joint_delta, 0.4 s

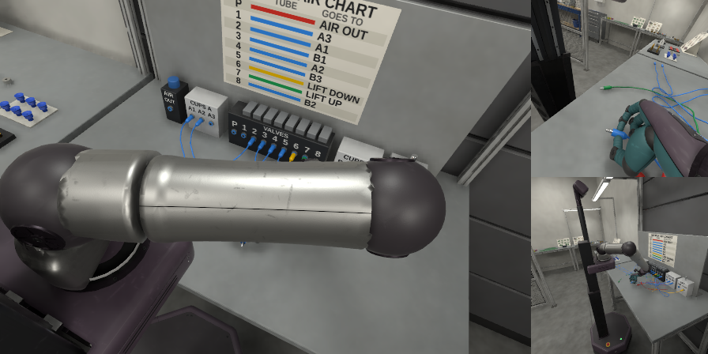R joints 69 83 46 100 139 -64 87, 293 -108 909, -39 -5 -92, -15 99 1, 1, tips 18 34 107, 20 55 108, 6 44 63, -10 42 56, -22 42 51. Torso joints 882. Base. Camera -39 -272 1584, 61 23 -76, 42 -90 7

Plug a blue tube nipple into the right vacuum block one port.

R430485542450479353404499t500504497i500491494m500501499r499501499l500500500 B500500500
